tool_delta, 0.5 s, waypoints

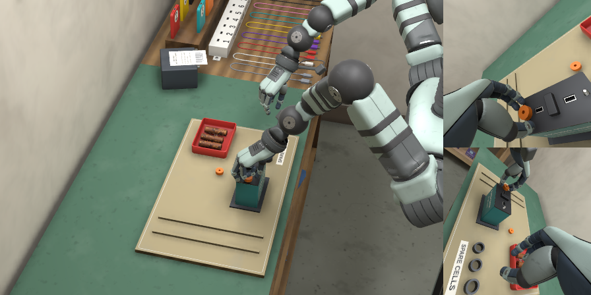R 164 1238 1558, 1 100 -1, -75 0 -66, 13, tips 12 22 104, 13 57 106, 6 37 62, -8 34 55. L 94 1270 1327, 0 100 1, 98 0 20, 27, tips 12 -19 104, 20 -59 105, 6 -59 105, -8 -34 55. Base. Camera 2236, 1 66 75, 100 -2 0

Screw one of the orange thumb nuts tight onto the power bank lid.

R500501500500500500499t500500500i500500500m500499500r500500500 L501500501500500439499t500500500i500500500r500500500 B500500500
